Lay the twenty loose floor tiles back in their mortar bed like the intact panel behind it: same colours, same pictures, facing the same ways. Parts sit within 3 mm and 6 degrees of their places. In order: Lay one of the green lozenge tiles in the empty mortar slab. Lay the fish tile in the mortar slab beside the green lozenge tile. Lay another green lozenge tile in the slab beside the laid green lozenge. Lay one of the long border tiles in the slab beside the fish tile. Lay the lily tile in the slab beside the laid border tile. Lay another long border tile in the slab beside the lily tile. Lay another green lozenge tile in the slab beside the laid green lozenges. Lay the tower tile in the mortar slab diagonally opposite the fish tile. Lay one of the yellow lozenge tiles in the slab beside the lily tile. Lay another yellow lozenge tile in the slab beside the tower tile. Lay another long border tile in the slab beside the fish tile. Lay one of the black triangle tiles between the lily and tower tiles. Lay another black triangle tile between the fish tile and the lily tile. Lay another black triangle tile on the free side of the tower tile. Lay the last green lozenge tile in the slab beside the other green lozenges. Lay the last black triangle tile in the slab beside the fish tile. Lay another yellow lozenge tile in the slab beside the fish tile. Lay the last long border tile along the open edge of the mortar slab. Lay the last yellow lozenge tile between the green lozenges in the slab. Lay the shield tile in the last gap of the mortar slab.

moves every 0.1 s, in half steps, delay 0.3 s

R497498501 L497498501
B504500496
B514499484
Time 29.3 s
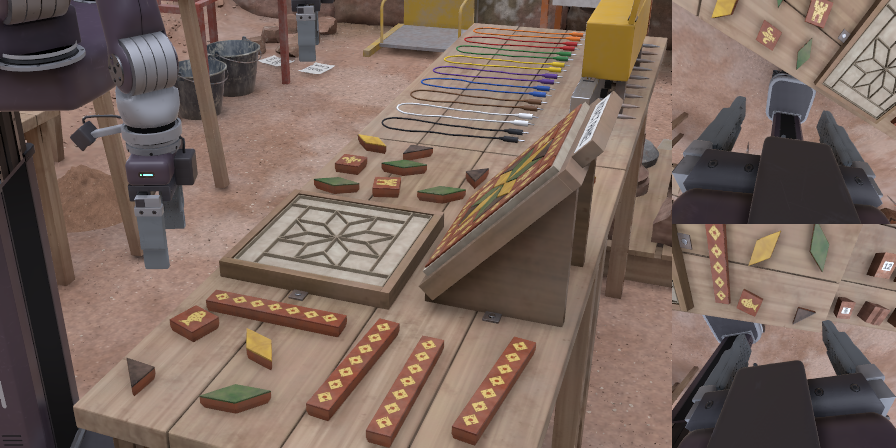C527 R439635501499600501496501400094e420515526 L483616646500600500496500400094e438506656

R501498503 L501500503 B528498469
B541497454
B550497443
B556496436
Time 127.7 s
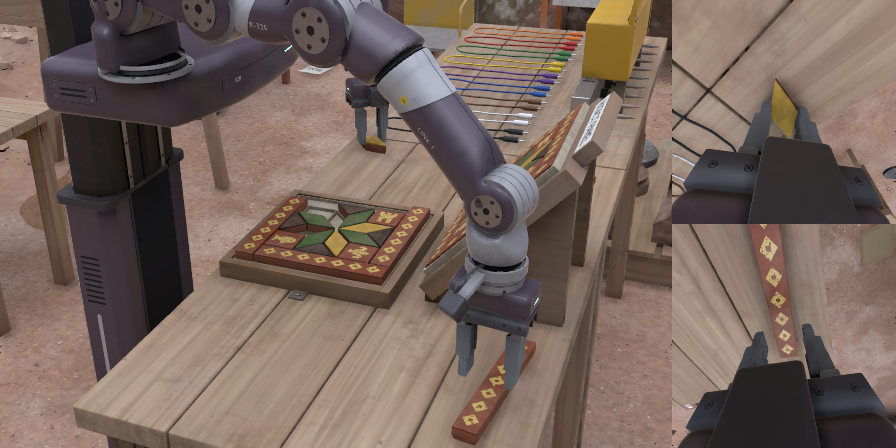C527 R537667472499600501587501451047e494566504 L512675686501600500404501472033e509548683

L500460485500496500500
L503454467500494500500
L507458442500490500500
L509464419500484500500
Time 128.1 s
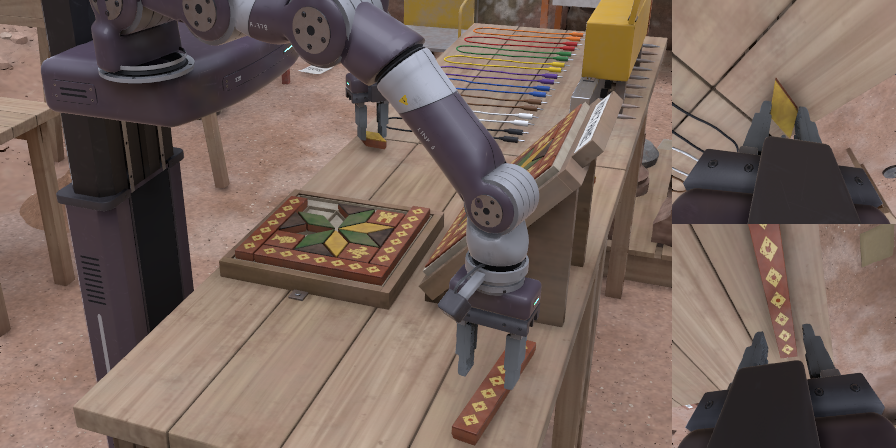C527 R537667472499600500587501451047e494566504 L512671685501600500404501471033e509546683

L510472398498480499500
L507480382498476499500
L500488373498474499500
L494492372498474499500
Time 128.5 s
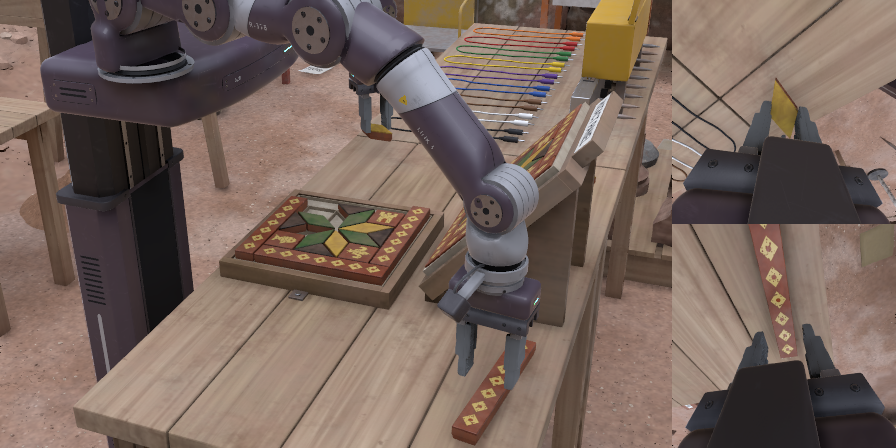C527 R537667472499600500587501451047e494566504 L514663672501600501407501463033e512537673

L489496374496472498500
L484498377496472500500
L477500378496472500500
L469500381496474500500
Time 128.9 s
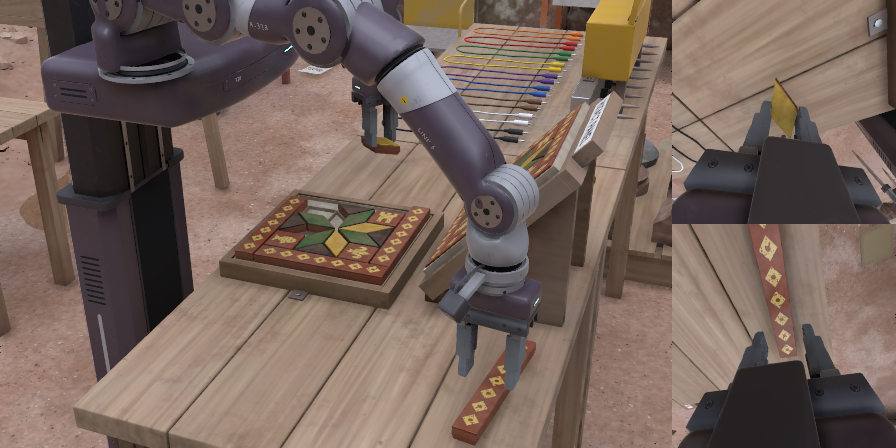C527 R537667472499600500587501451047e494566504 L514661646501600502415502447033e519534649

L461502384496474500500
L455502384497472501500
L448502385497472501500
L443502386497472501500
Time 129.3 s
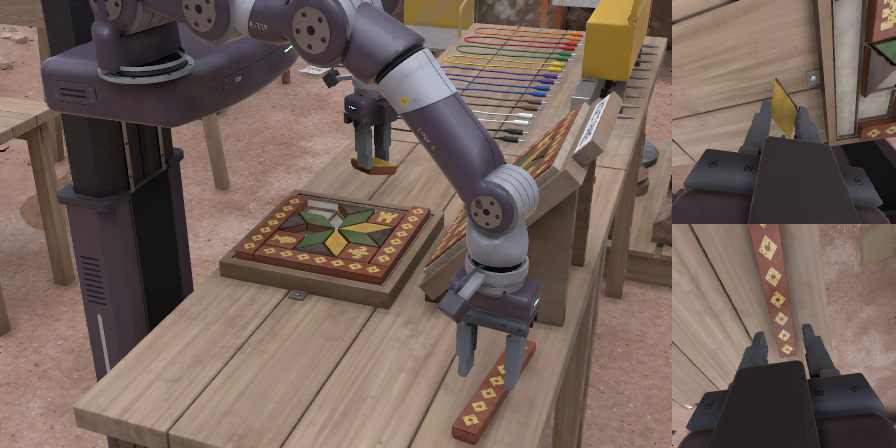C527 R537667472499600501587501451047e494566504 L509661620501600501427501431033e517535620

L435504391497470501500
L430502396497470501500
L430502408497474501500
L435500421497478501500
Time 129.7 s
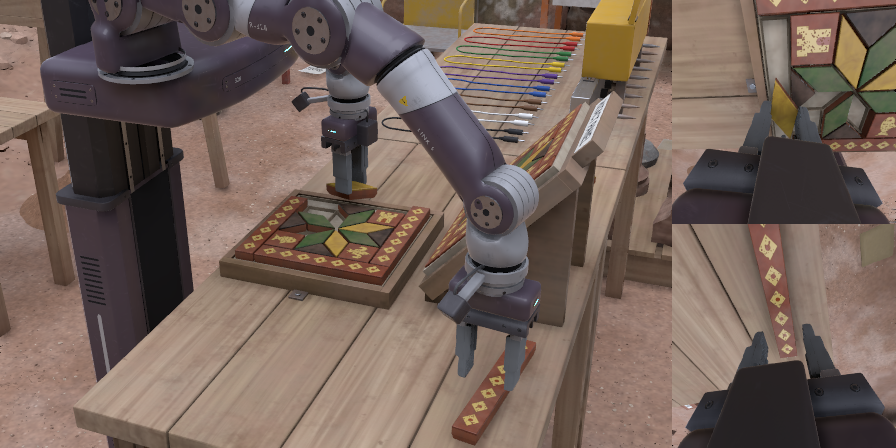C527 R537667472499600501587501451047e494566504 L498662596501600501443502418033e502535595

L452500443497484501500e452502469
Re501504498 L469498466497490501500e472500480
L485498483
hold
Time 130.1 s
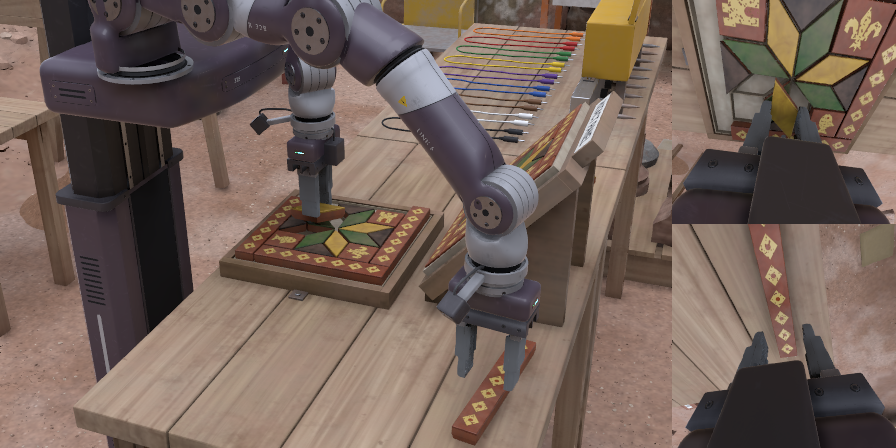C527 R536667472499600501587501451047e494566504 L484662578501600501458501409033e483535583

hold
hold
hold
hold
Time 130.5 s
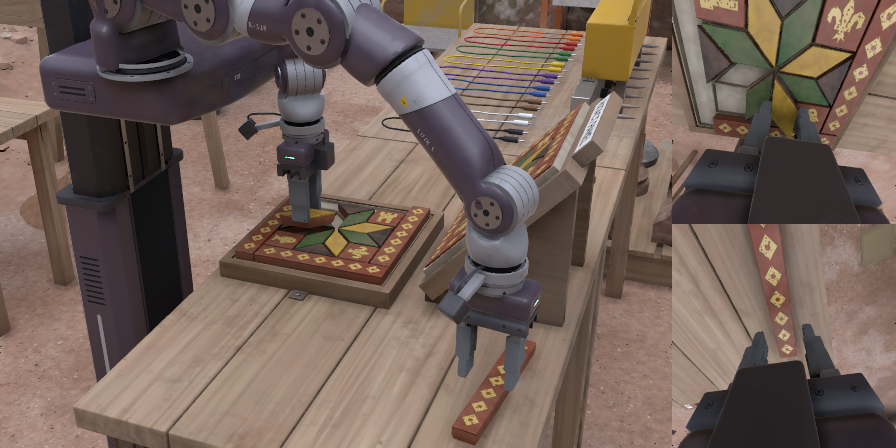C527 R537667472499600501587501451047e494566504 L481662575500600500461500408033e479535580

L498500504
hold
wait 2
R507510520500502500500 L498506504500498500500
R515524537 L496514505
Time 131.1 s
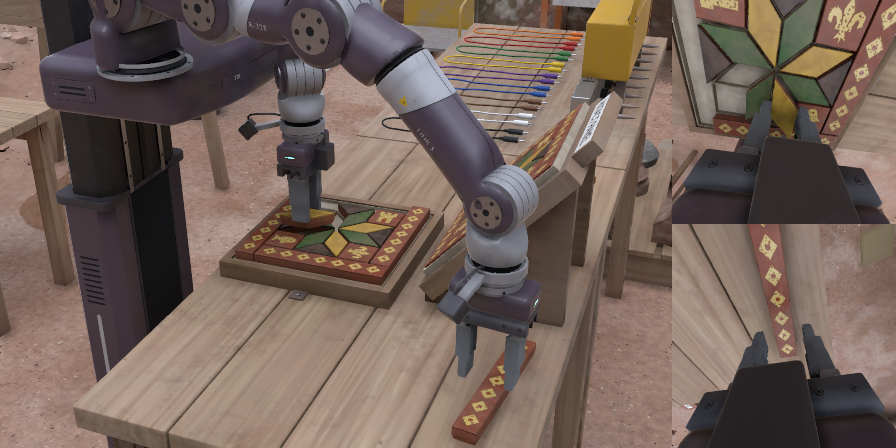C527 R537667472499600501587501451047e494566504 L481662575500600500461500408033e479535580

R520534545500504500500 L498520506
R518534540 L498520504
R512526529498502499500 L499518502
R505518515 L497512501
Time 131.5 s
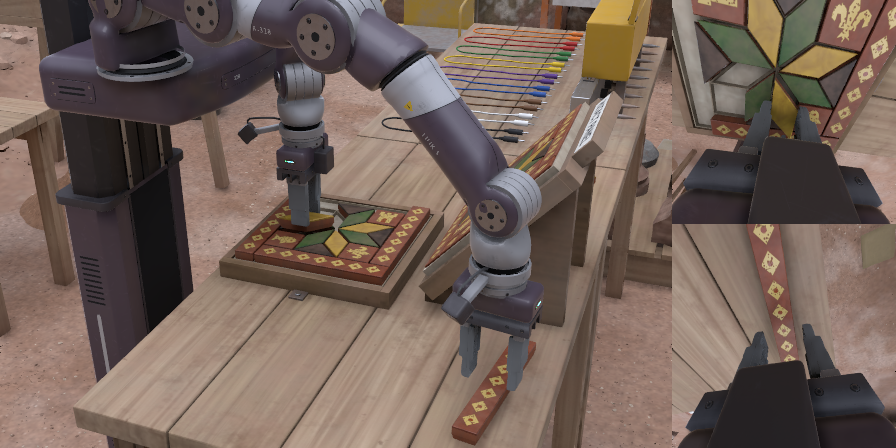C527 R539670476499600501587502451047e495568506 L481664575500600500461500408033e479537579

R500508506 L499506502
R499502502500500500460 L499502502500500500510
R499496502501500498460 L499500502500500500506
R499496502500500500460
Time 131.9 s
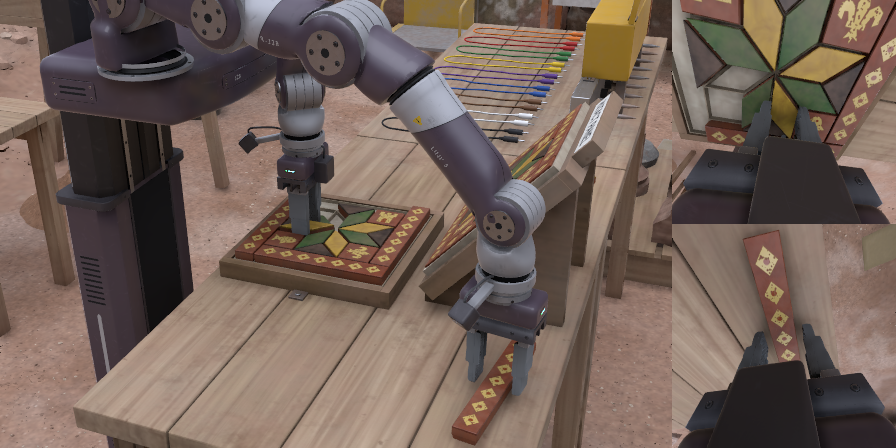C527 R541676481498600500586501449047e497573509 L481668575500600500461500408033e479541578

R499496502500500500490
R499494502500500500490 L498496504
R498482504500500500490 L498484504
R496468505 L500474504
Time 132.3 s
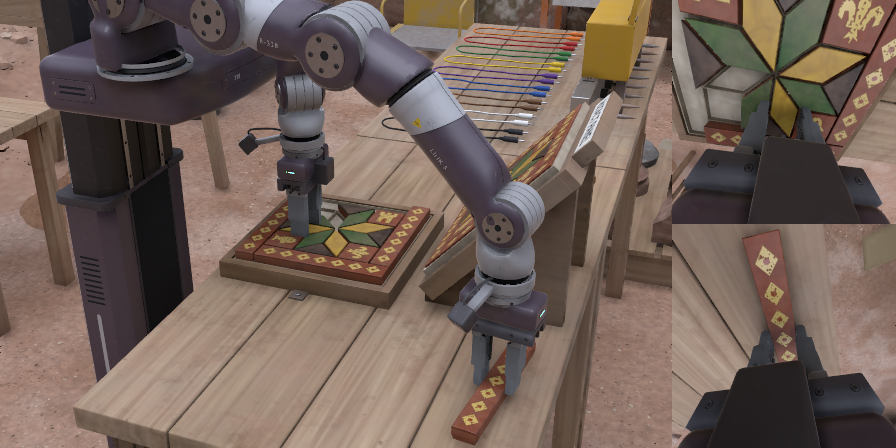C527 R541676480498600500586501449031e496574509 L481668575500600500461500408039e479541578

R485456509500504500500 L511476509
R473454513500506500500 L522484515
R478466512 L519492512
R489484506500502500500
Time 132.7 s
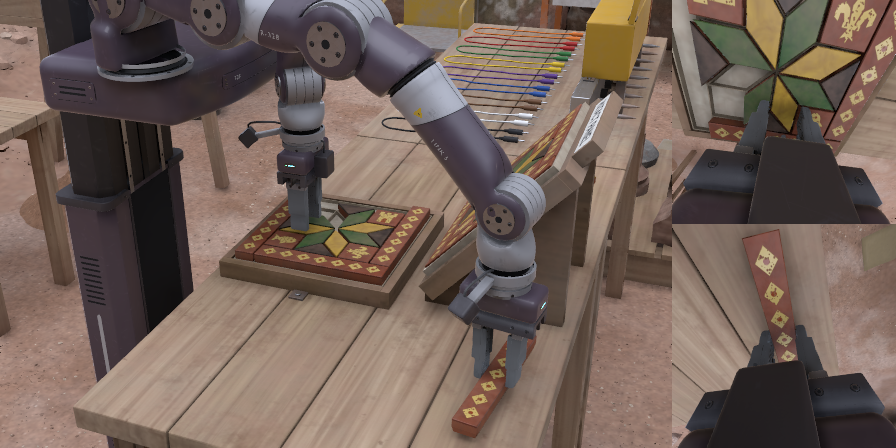C527 R541672481499600500586501449031e497571509 L481665575500600500461500408039e479539579

Re492510503
hold
Re485520509 Le501500498
hold
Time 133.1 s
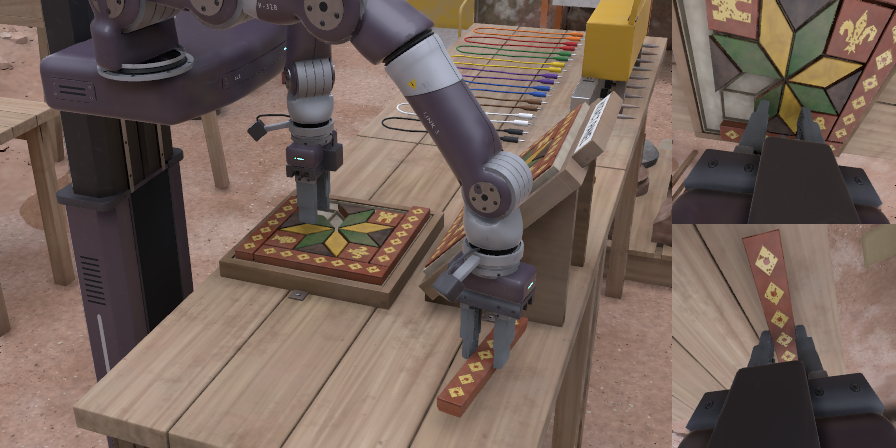C527 R537667482499600500584501447031e497560509 L484664577500600500461500408039e483537581

hold
R491492505500502500500 L507498505498500499511
R462482519500512500500 L533500520498502499500
R431470536500524500500 L563500537498502499500
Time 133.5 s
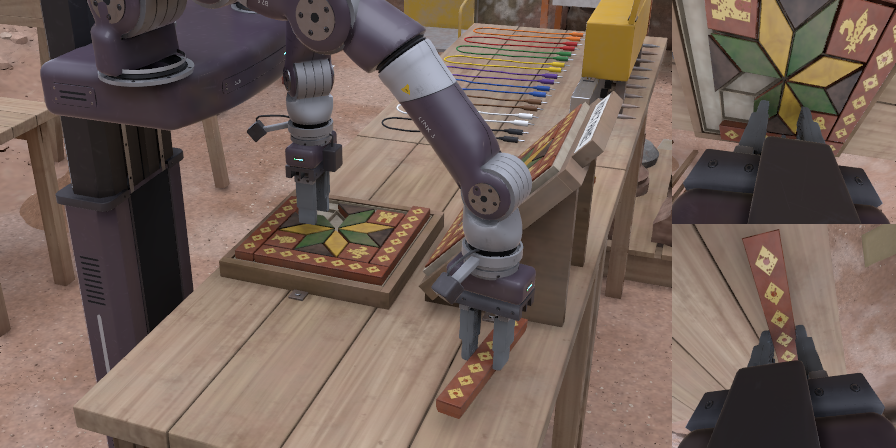C527 R537667482499600500584501446031e494563510 L484664577500600500461500408039e483537580

R404468556500538500500 L588500549496502498500
R388476568501550503500 L601500559497502497500
R386484578501560503500 L609502562498502495500
R390488583502568501500 L609502560499502493500
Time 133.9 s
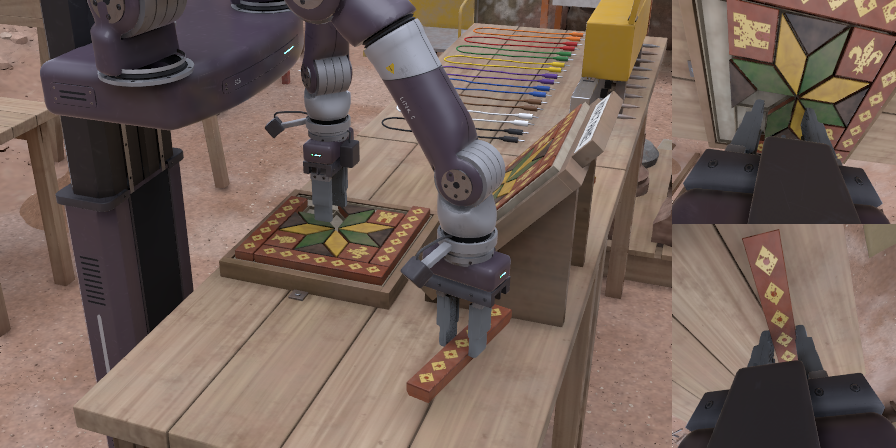C527 R528664487500600500578500437031e492555511 L493664581500600499460499408050e489537583

R398492590502576501500 L610502558499502493500
R406496598503580503500 L608502558499502491500
R415498606503580503500 L610504558499502491500
R426500612501576503500 L610504558501502492500
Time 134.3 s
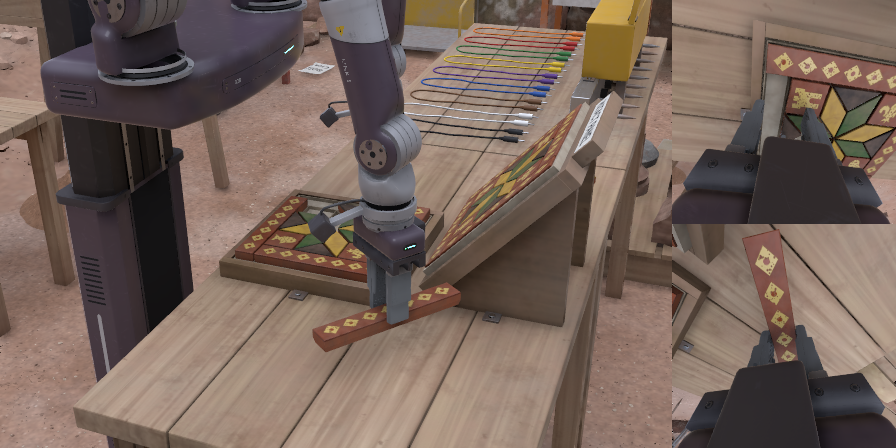C527 R506661503501600500543500410031e485539515 L516664593503600497459498409050e509537596

R439500618501570503500 L609504560500502494500
R452500623502562501500 L609502560500502494500
R467500627503542499500 L609502560500502494500
R478500632502524501500 L611502561500502494500
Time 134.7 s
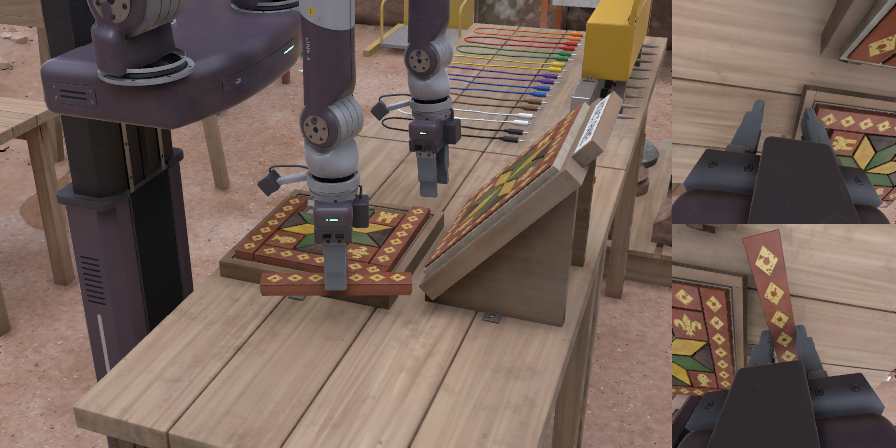C527 R490661524499600500488500401031e483534525 L539665605507600497458500409050e522539610

R493498633504510502500 L611502561500502494500
R506500632 L611502561499502493500
R517500632 L612502559498504495500
R523498633502500501500 L610500558498504495500e521548548
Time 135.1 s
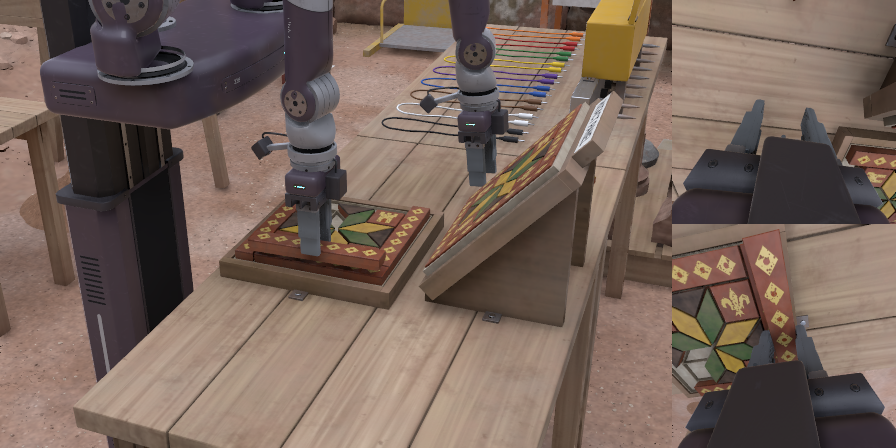C527 R483662550499600499462499408031e477535548 L561666617511599497456502410050e531543622

R531498630 L606500557498502495500e517558544
R535500620 L602500553496502494500
R531500593 L578500541496502494500
R523498566 L556498527
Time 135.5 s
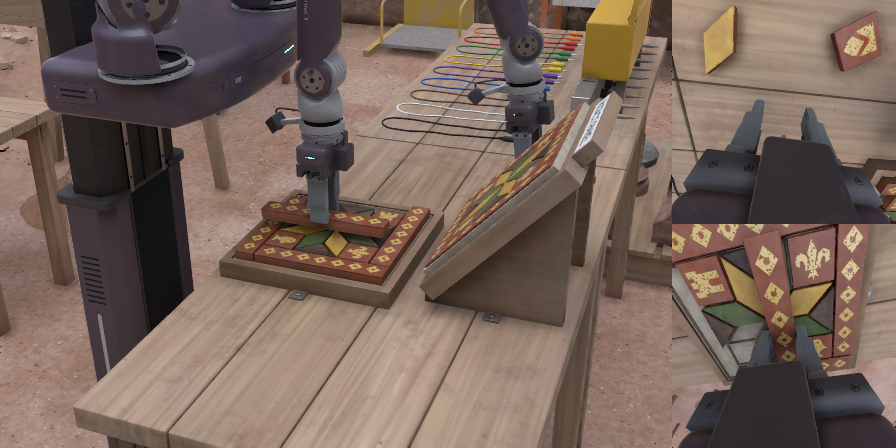C527 R488662576499600499461498408031e480535571 L584667629513599495454501411050e537551633

R520496551 L544494520500502496500
R518498546 L538496518
R514500540 L534498518499500497500
R512500533 L528498516499500497500
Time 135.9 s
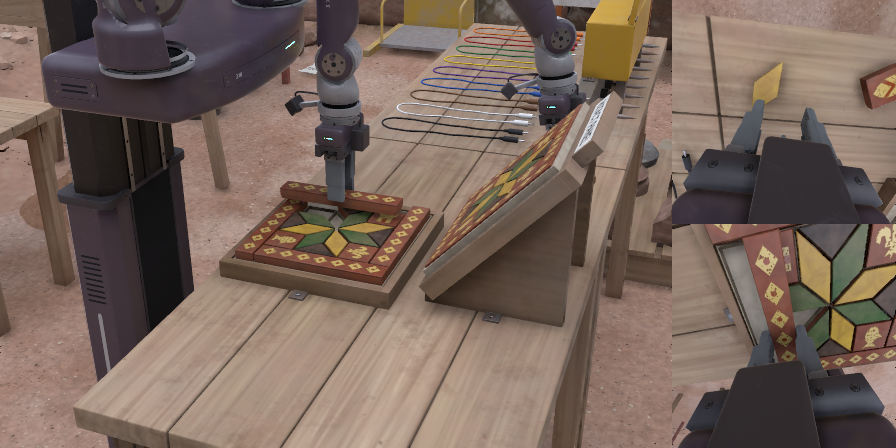C527 R494662593499600499461499408031e487535588 L600667637515599492453500412050e540561640

R509498521 L518496509
Re498502504
hold
hold
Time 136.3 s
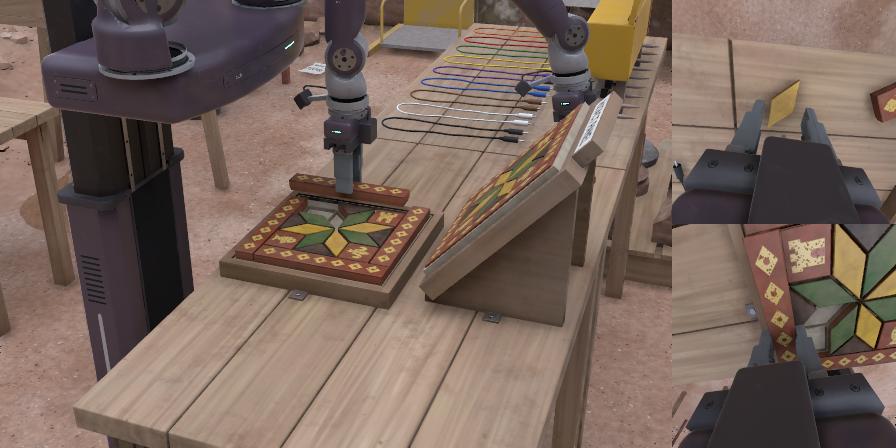C527 R498663601499600500461500408031e490536595 L607667641517598491452500412050e542567642

hold
hold
L498498499
L498500499
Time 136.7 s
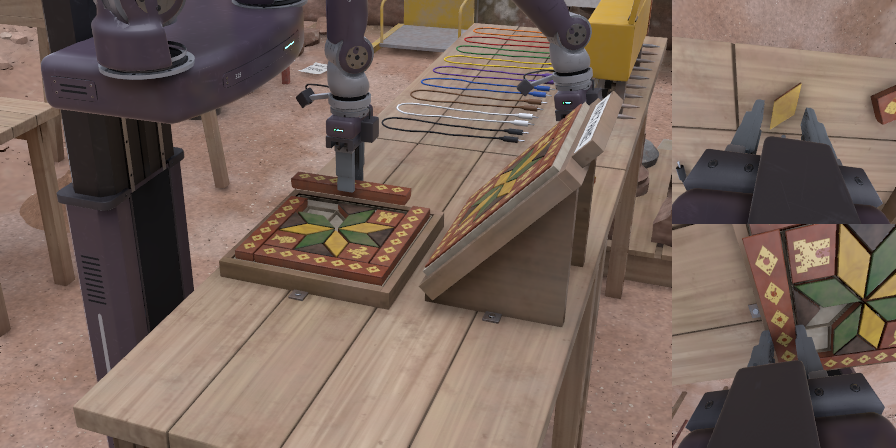C527 R498662602499600500461500408031e490536595 L607667641517598491452500412050e542568642

R497506497 L497510497
R498514495501500498500 L498520495
R498520495 L498526495498500499500
R499520497 L499524497
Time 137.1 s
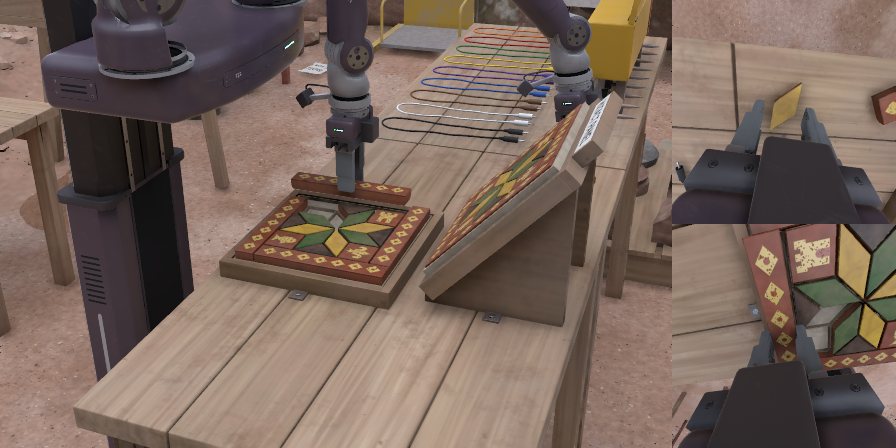C527 R498663602499600500461500408031e490536596 L607668641517598491452500412050e542568642

R496518498 L496520498
R496512498 L498512499
R496506498 L496506498
R496502498500500500510 L496500498501500498460
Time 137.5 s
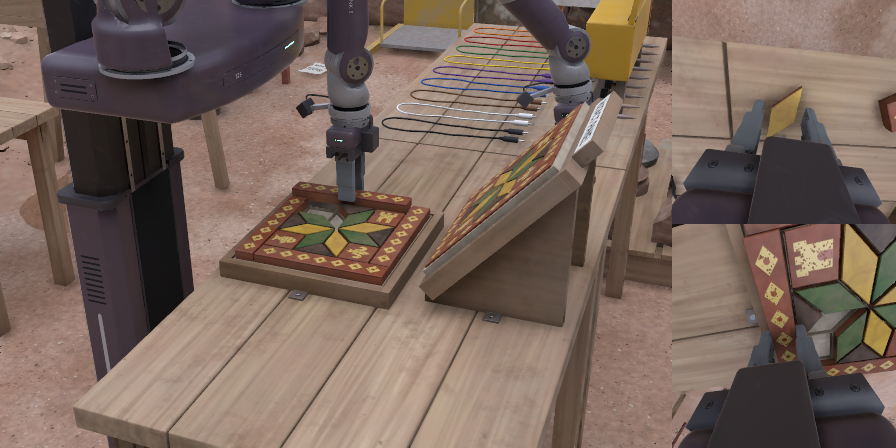C527 R498667601499600500461499408031e491540596 L607673640517598490453500412050e542574642

R496500498500500500505 L496498498501500498460
L498496499500500500467
hold
R497496497 L498494499
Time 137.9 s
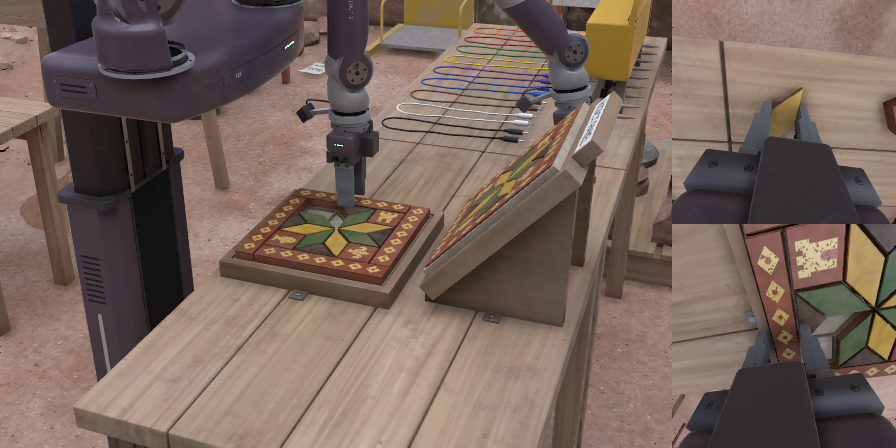C527 R498669601499600500461499408041e491542597 L607675640518598491453500412033e542576642

R496484498 L496482498
R496472498 L496470498
R496466498 L496462498
R497466497 L496464498
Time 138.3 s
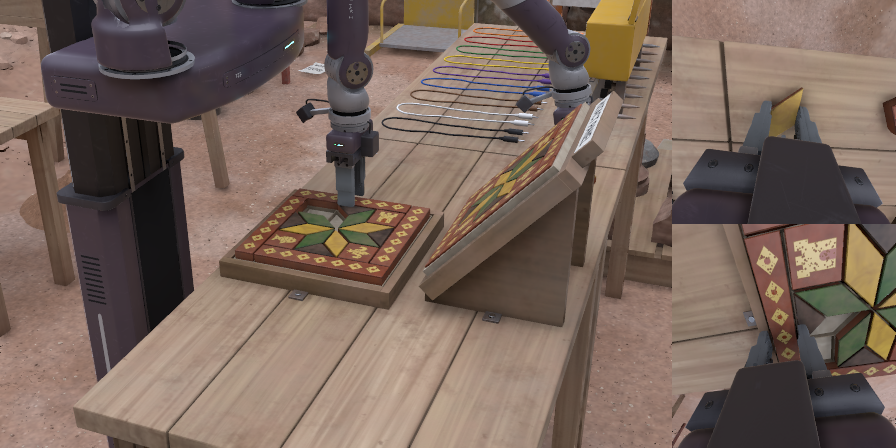C527 R498668601499600500461499408036e491542596 L607674640517598491453500412033e542576642

R498472499 L498470499
R498478499 L498476499
hold
L496492498
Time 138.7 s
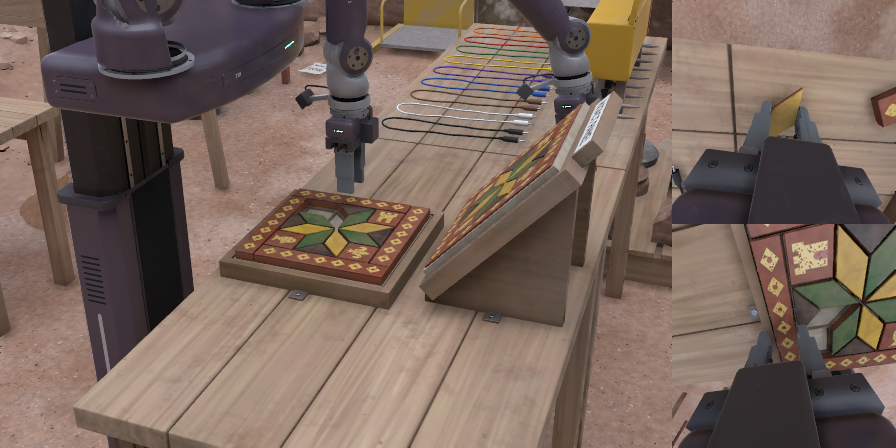C527 R498662601500600500461500408036e490536595 L607668640517598491453500412033e542569642

hold
hold
R496498498
hold
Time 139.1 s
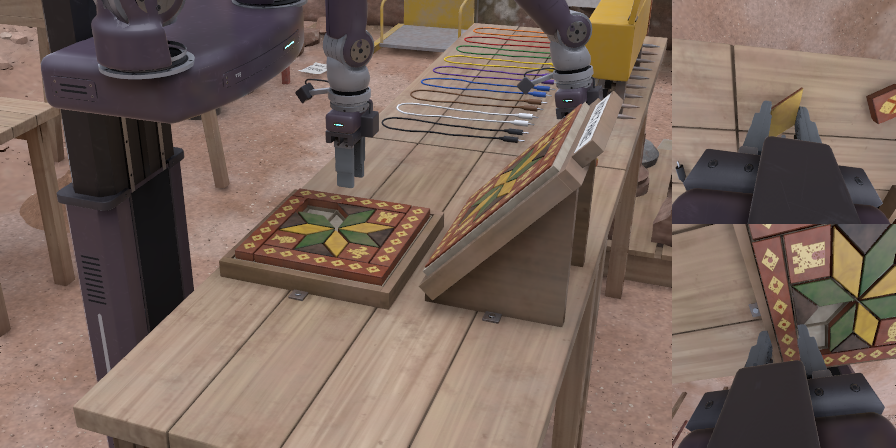C527 R498660601499600500461500408036e489534595 L607666640517598491453500412033e542567642

hold
hold
hold
L496496498
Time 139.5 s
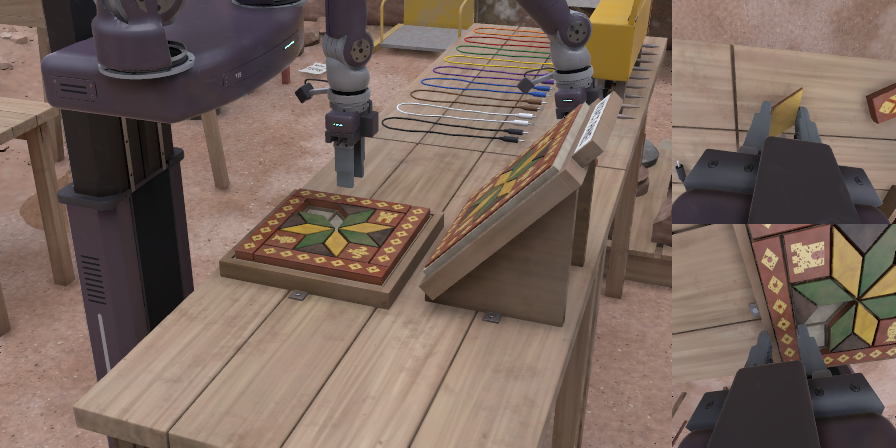C527 R498660601499600500461499408036e489533595 L607666640517598491453500412033e542567642

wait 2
R497498490500508500540 L496482498
R494498482500516500540 L496470498
R495498476500520500540 L492472494
R495496476500520500520 L484482491502502501500
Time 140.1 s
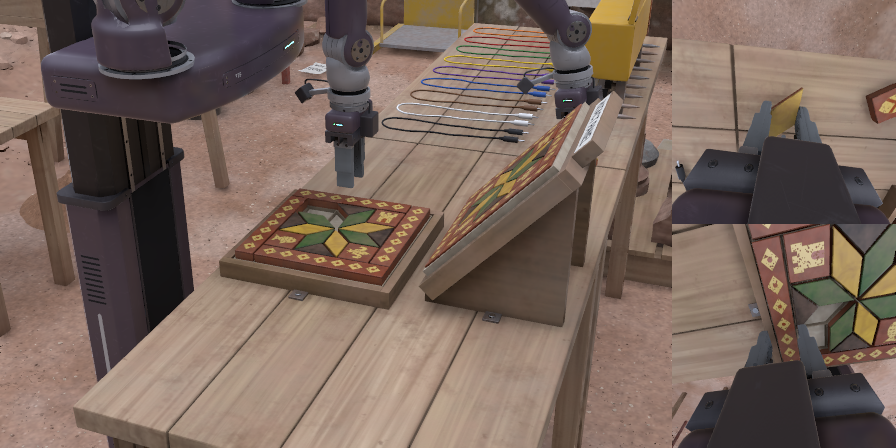C527 R498660601499600500461499408036e489533595 L607666640517598491453500412033e542566642

R493496475501522498500 L482488492
R493496475501522498500 L482488492500502500500
R490494461500534500500 L469488487503504499500
R486488438500554500500 L443492475509508499500
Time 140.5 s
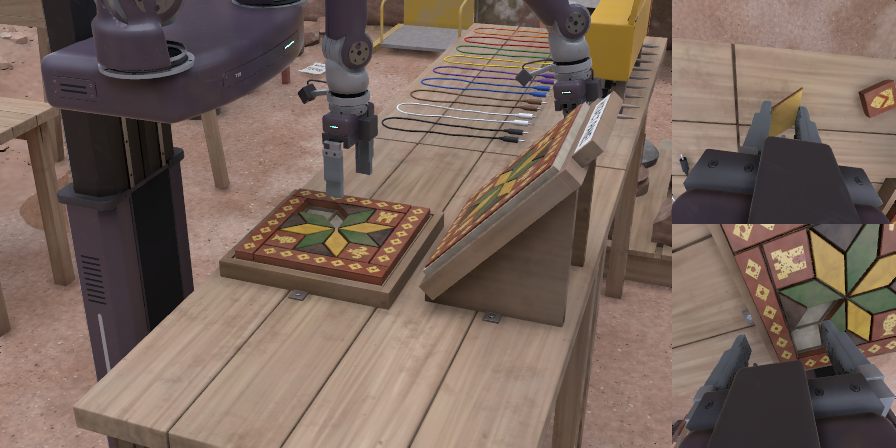C527 R497660597499600500450499414094e490533593 L606661639517598491452500412033e541561642

R483482420502572501500 L416494463513512501500
R481478410502580501500 L392496451513516501500
R483474411500580500500 L381498447510520502500
R484470413498580499500 L377500443506522502500
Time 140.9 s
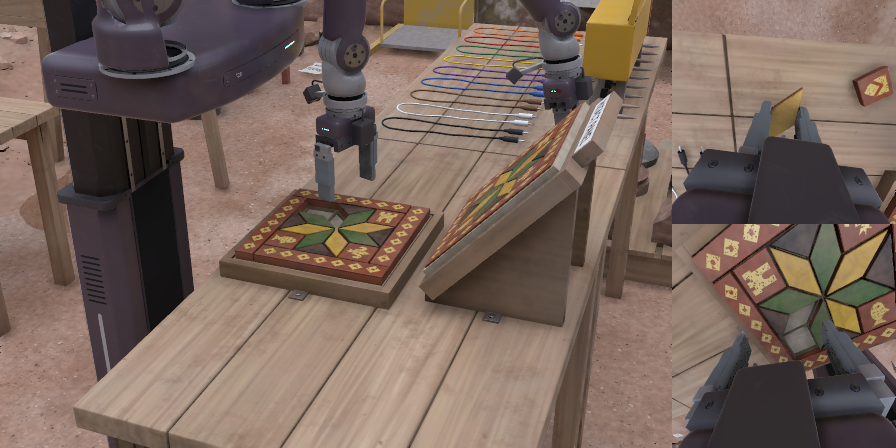C527 R496658589500600500429500429094e492531587 L599660637518598493449503414033e539554639

R484466413497582501500 L377500443502522501500
R484466413497580501500 L377502443499520502500
R484466413498580499500 L377502443499520502500e450480458
R483466411498580499500 L377502441499522502500
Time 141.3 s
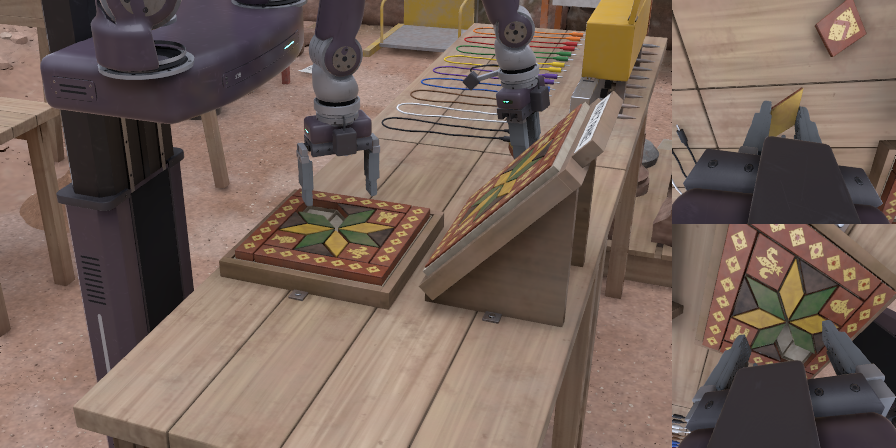C527 R493653571500600501402500479094e496526572 L577660626517599498439509422033e532543631

R483464411497580501500 L378502439499522502500
R485464411497580501500e484478450 L379500437497522501500e459488442
R485468411498582499500 L377502436496522500500
R485470411500582500500 L376502438496522500500
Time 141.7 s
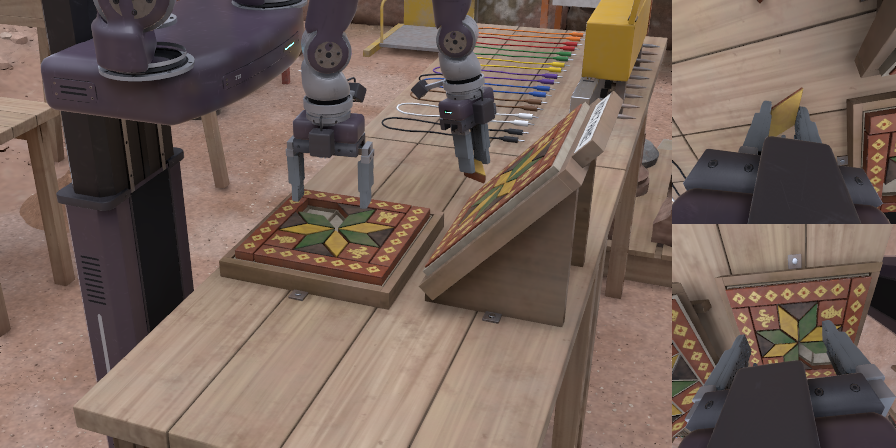C527 R490646554500600501407500536094e494519553 L552661615517598495427509432033e522537622

R483476411500580500500 L375504440495522502500
R484478413498580499500 L375500440492522503500
R485482416497578501500 L379500442491522505500
R488486424499570502500 L391500449493520506500
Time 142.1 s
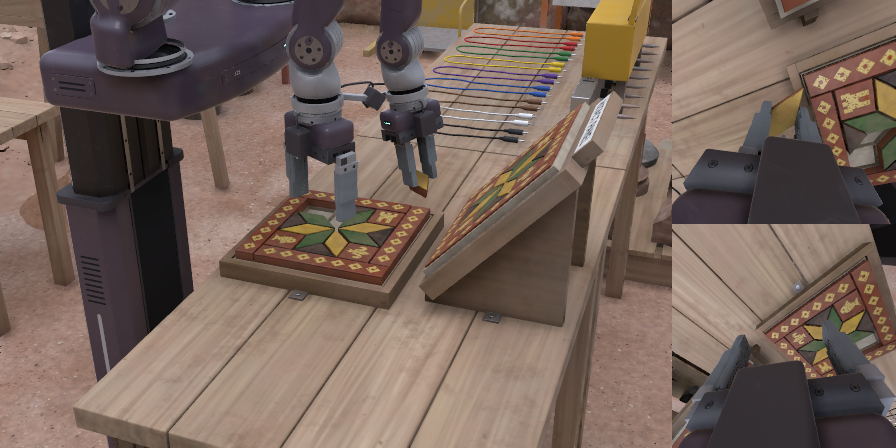C527 R486640536500600501442499582094e488512535 L527661602516598492418509444033e512535609

R492492440500558500500e467498460 L411500459493518506500
R493498460498540499500e478502476 L439500470496512505500
R493502480498522499500e492504484 L463500485496506505500
hold
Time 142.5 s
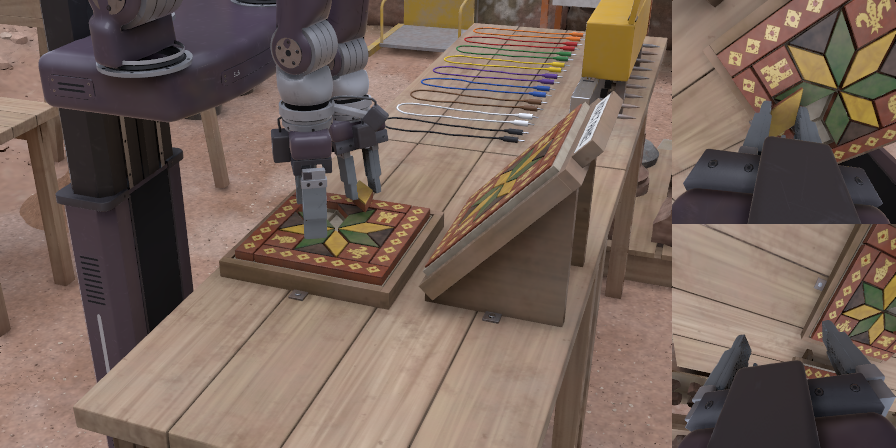C527 R483636518499600500493500600094e479509521 L502661590513598486410505456033e497536596

R499500502499502502500 L496500498499502502500
hold
hold
hold
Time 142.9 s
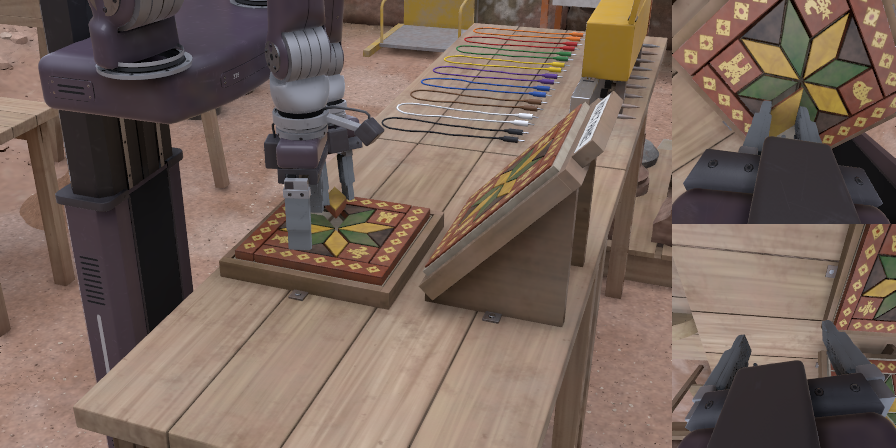C527 R482636512500600500513500599094e476509517 L493662586509598483408502461033e490536592

hold
hold
L500500504
hold
hold
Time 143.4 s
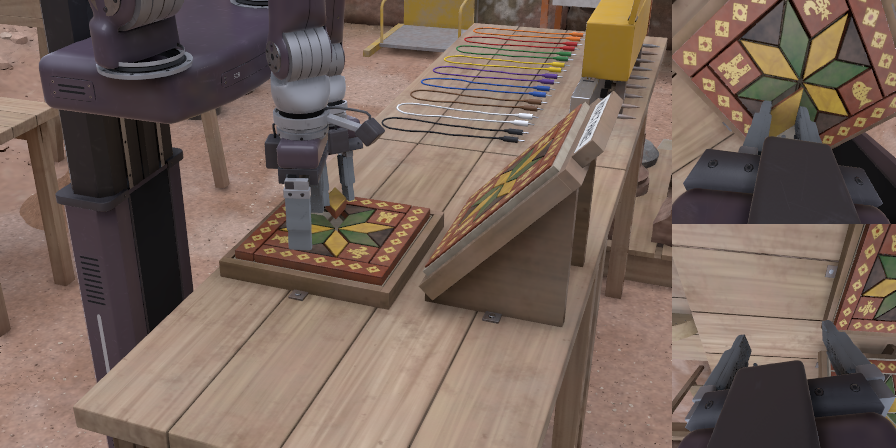C527 R482636512499600500513500599094e476509517 L493662586509598483408502462033e490536592

hold
L498506504
L498514504
L498520504
L497520501
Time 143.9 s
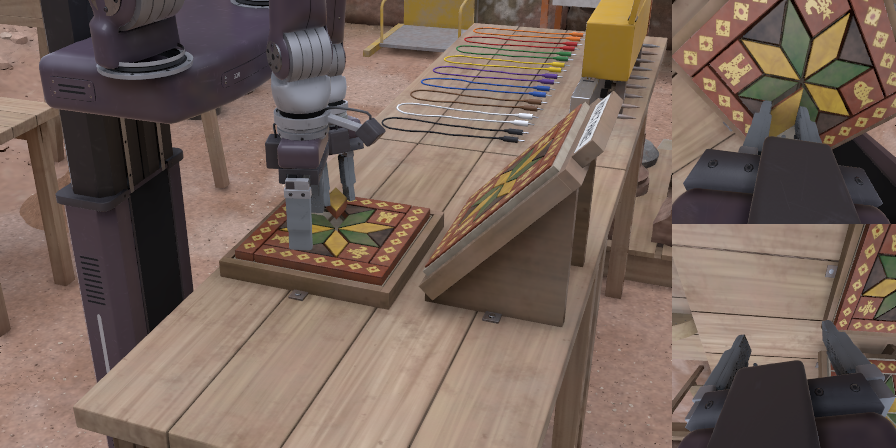C527 R483636512499600500513500599094e476509517 L494662586509598483408502462033e490536592

L497518503
L499512502
L499506502
L499502502501500498510
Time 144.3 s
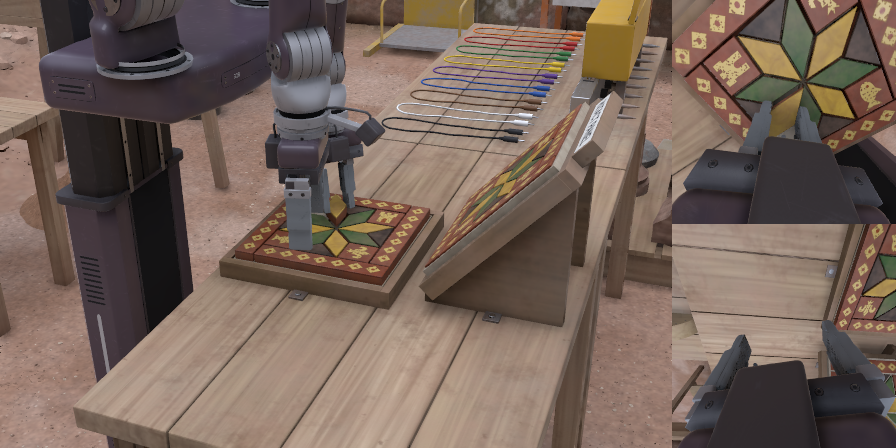C527 R483636512499600500513500599094e476509517 L493666586509598483408502462033e491540591

L499500502501500498506
L499500502500500500500
L497500501
L499498502
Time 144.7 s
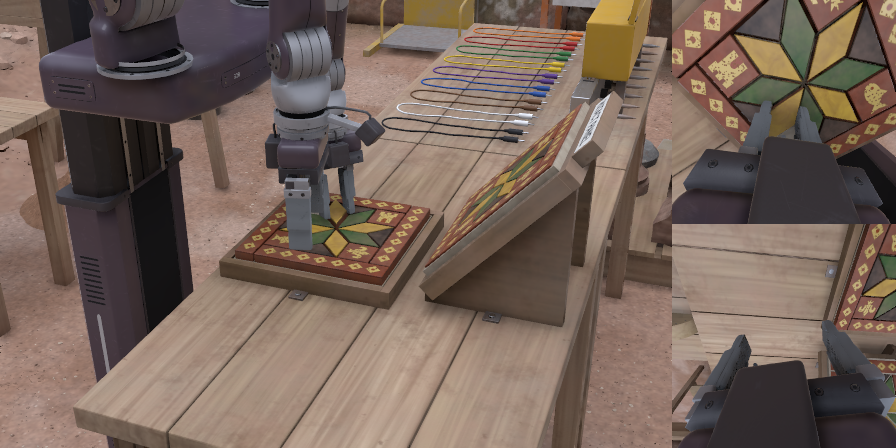C527 R483636512499600500513500599094e476509517 L493668586509598483408502462034e491542590

L499486502
L501474503
L511476511501502498500
L524484521504504500526
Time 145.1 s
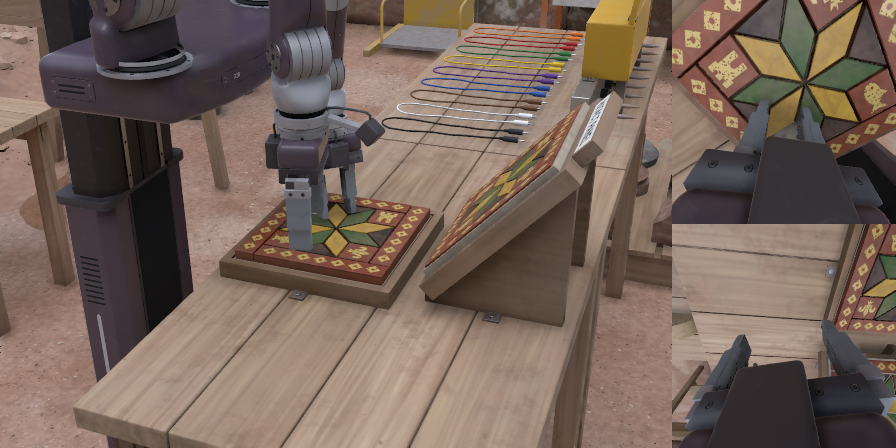C527 R483636512499600500513500599094e476509517 L493668586509598483408502462039e491542590

L545494532509506499500
L568500539509508499500
L591506542512508498500
L609508540513510499500
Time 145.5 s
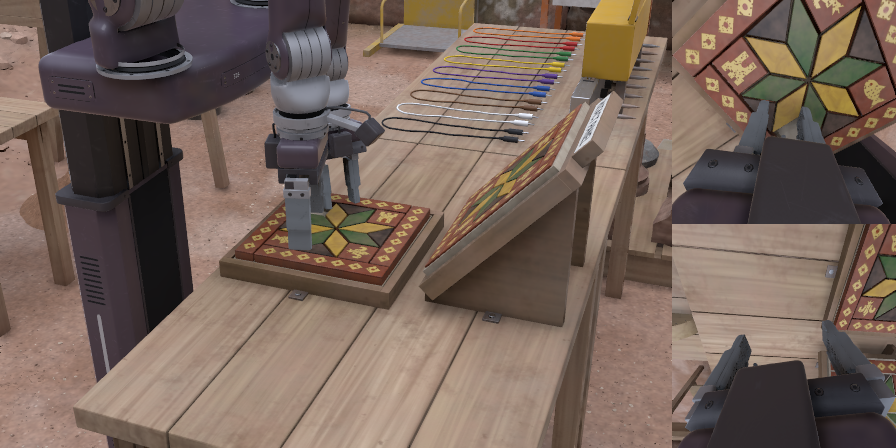C527 R482636512499600500513500599094e476509517 L496664588509598484407503463047e493538593

L617508535513510501500
L616508528510510502500
L606506520507508503500e565512527
L596504514506506502500e573510511
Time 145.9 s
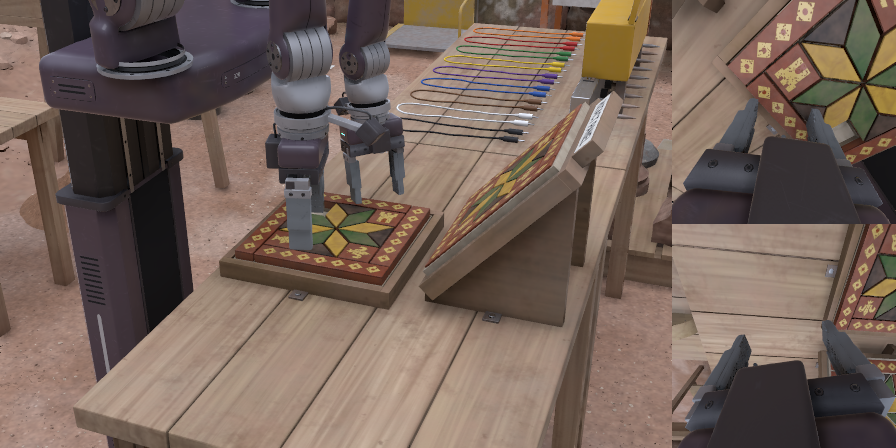C527 R483636512499600500513500599094e476509517 L514665596508599491405505469065e507538602

L593504510504506502500e584508502
L589504509504506502500e569512507
L586504505501506503500
L592502503501506503500
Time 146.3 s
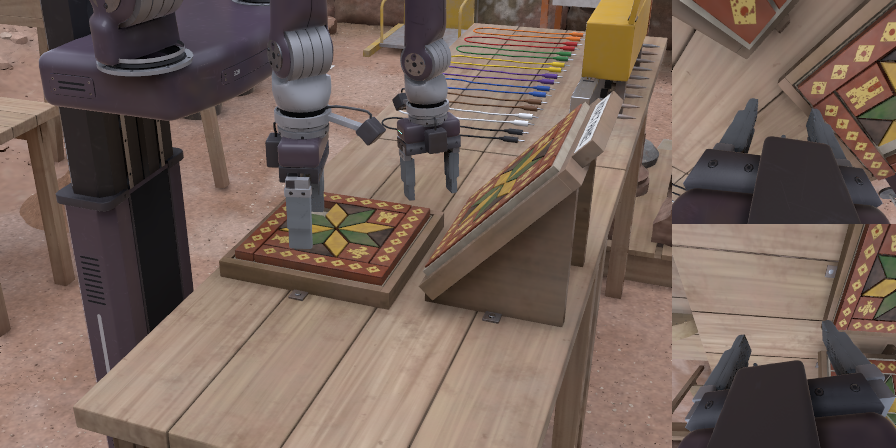C527 R483635512499600500513500599094e477509517 L536666600505600497403505476065e522540608

L605502502501506503500
L616502502502506501500
L621502500500506500500
L616502498500506500500
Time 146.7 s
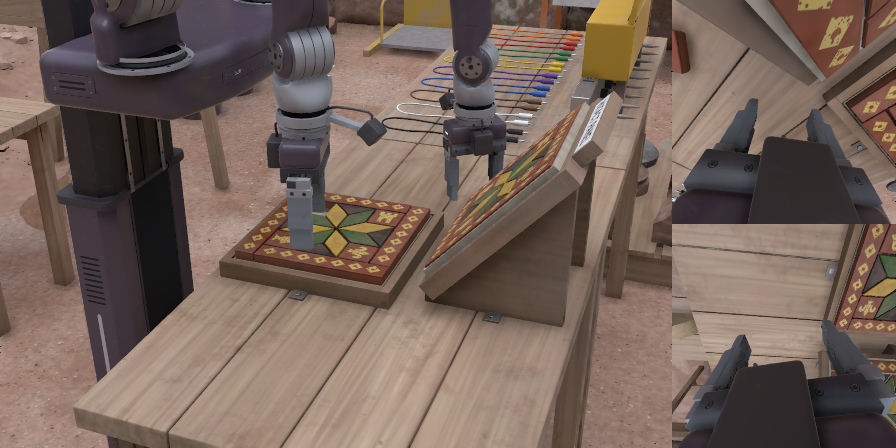C527 R483635512499600500513500599094e477509517 L555667601503600498402502480065e533543610

L607500498500506500500
L588500497
L559500498501502498500
L533500498501502498500
